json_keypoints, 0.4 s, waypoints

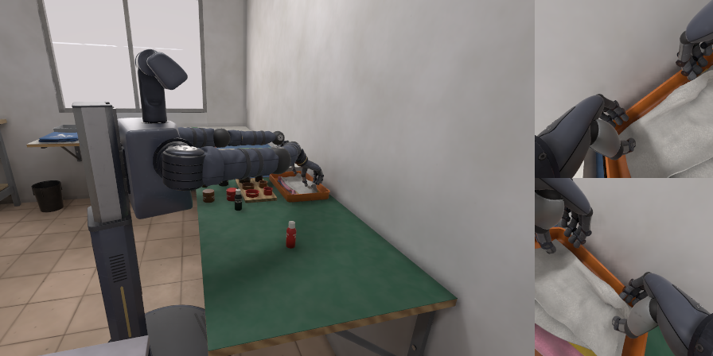R 749 47 60, 13 1 -99, 99 -7 12, 34, tips 15 22 124, 21 71 126, 4 71 125, -12 72 121, -27 74 109. L 810 210 63, 10 -7 -99, -93 34 -12, 34, tips 15 -22 125, 21 -71 125, 4 -71 125, -13 -72 121, -27 -74 109. Base. Camera -120 -930 522, 51 80 -33, 85 -53 3
{"right": {"points": [734.2, 46.0, 179.2, 722.4, 49.3, 56.8, 776.2, 45.3, 63.6], "thumb": [15.2, 21.9, 124.2], "index": [20.7, 71.3, 125.6], "middle": [4.0, 71.3, 125.2], "ring": [-12.4, 72.2, 121.4], "little": [-27.4, 73.7, 108.8]}, "left": {"points": [797.8, 218.8, 182.3, 784.7, 219.3, 60.0, 835.0, 200.6, 66.4], "thumb": [15.2, -22.1, 124.5], "index": [21.2, -71.1, 125.0], "middle": [4.2, -71.2, 125.2], "ring": [-12.6, -71.7, 121.4], "little": [-27.4, -74.0, 109.4]}, "base": [0.0, 0.0, 0.000]}

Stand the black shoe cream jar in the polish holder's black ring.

{"right": {"points": [734.4, 46.2, 297.8, 722.4, 49.6, 175.4, 776.4, 45.6, 182.1], "thumb": [15.2, 22.1, 124.2], "middle": [3.8, 71.8, 125.3], "ring": [-12.3, 72.2, 121.3], "little": [-28.2, 73.0, 109.4]}, "left": {"points": [798.5, 219.3, 300.4, 785.3, 219.8, 178.1, 835.7, 201.2, 184.6], "thumb": [15.4, -22.2, 124.5], "index": [21.1, -71.1, 125.0], "middle": [4.3, -71.1, 125.4], "little": [-27.3, -74.2, 109.4]}}
